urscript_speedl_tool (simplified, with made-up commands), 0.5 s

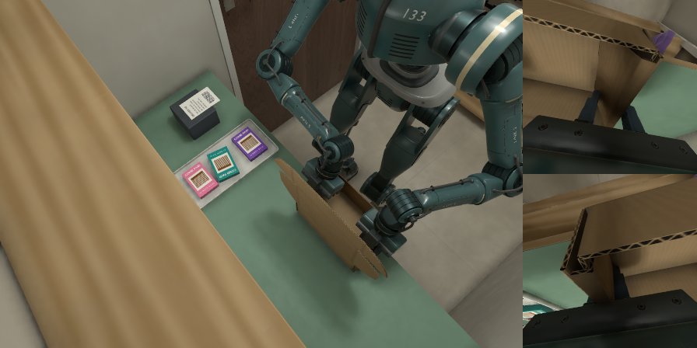R 37 1035 416, -34 90 -27, 63 0 -78, 12. L 167 1008 250, -32 91 -26, 62 0 -78, 36. Base. Camera 1060, -9 90 44, 99 10 0

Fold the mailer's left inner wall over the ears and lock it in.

right: speedl(in_tool([0.000, 0.000, 0.000, 0.00, 0.00, 0.00]), a=5)
right: rq_move(248)
left: speedl(in_tool([0.004, 0.020, 0.005, 0.00, -0.04, 0.00]), a=5)
left: rq_move(213)
set_base([0.000, 0.000, 0.000])
